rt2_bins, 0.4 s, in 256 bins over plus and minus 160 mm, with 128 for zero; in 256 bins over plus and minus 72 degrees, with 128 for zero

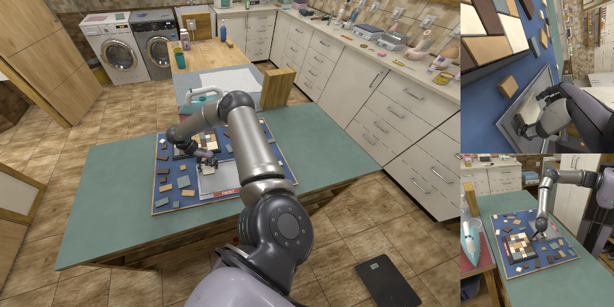R 382 -334 32, -29 29 -91, -70 -72 0, 40, tips 12 4 105, 12 74 106, 5 37 56, -8 35 49. Base. Head -57 52. Camera 92 -65 633, 34 -51 -79, -84 -55 0

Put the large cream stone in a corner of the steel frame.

0 124 134 131 132 124 127 134 128 129 128 128 126 128 128 127 131 128 127 132 128 128 128 128 128
